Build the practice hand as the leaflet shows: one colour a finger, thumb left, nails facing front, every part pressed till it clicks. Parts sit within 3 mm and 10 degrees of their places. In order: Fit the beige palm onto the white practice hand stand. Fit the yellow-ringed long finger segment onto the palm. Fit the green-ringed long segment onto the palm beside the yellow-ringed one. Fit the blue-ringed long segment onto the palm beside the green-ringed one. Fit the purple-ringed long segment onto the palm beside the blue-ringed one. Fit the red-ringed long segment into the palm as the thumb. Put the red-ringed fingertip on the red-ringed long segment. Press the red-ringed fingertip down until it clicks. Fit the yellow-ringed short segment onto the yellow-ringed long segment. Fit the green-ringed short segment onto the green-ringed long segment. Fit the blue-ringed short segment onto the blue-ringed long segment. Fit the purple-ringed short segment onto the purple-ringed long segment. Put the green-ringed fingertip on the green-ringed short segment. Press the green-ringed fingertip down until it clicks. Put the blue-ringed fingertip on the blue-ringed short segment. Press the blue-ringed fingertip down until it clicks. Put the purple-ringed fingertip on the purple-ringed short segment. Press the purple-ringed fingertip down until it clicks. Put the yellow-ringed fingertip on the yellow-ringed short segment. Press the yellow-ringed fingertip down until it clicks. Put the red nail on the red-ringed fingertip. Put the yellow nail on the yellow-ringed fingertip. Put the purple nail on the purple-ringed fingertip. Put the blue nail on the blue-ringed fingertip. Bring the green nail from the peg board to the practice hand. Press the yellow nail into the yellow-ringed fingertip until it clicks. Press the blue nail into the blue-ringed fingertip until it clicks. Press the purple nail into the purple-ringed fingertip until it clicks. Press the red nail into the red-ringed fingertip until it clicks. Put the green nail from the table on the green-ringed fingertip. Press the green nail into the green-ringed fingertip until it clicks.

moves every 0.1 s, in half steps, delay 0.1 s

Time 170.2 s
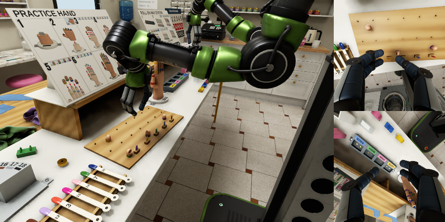C527 R535542536500600501539500408045t500469646i512531647m488531647e600526469 L474580395497600501550500587025t500522645i512480647m488480647e552526360

L491536422498388497500
L491536422497388502500
L491538425498392504500
L491542432498402504500
L492544452499432506500
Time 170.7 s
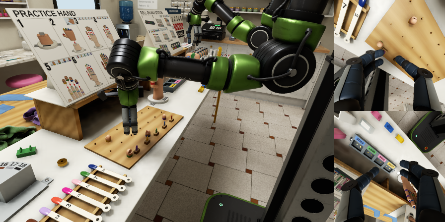C527 R535542536500600501539501408045t500469646i512531647m488531647e600526469 L472587380501600500477501597025t500522645i512480647m488480647e562528357

L495540474498464504500
L501528490
hold
hold
hold
